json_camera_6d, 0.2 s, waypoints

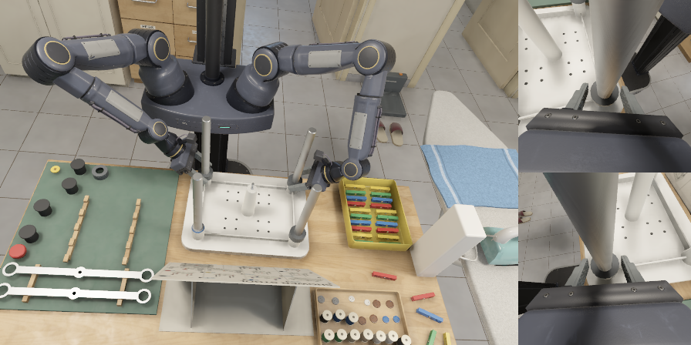R -177 -1 1220, 61 54 58, -10 78 -62, 60. L 122 27 1245, -75 18 64, 34 -72 61, 60. Base. Camera 1061, 13 -60 -79
{"right": {"position": [-0.177, -0.001, 1.220], "rotation": [0.786, -0.316, -0.532, -0.104, 0.780, -0.617], "gripper": 0.060}, "left": {"position": [0.122, 0.027, 1.245], "rotation": [-0.571, -0.670, -0.475, 0.340, -0.719, 0.606], "gripper": 0.060}, "base": [0.000, 0.000, 0.000]}

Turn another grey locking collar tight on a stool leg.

{"right": {"position": [-0.177, -0.001, 1.219], "rotation": [0.636, -0.737, -0.230, 0.621, 0.666, -0.413], "gripper": 0.060}, "left": {"position": [0.121, 0.027, 1.244], "rotation": [-0.554, -0.253, -0.793, -0.390, -0.763, 0.516], "gripper": 0.060}, "base": [0.001, -0.001, 0.001]}
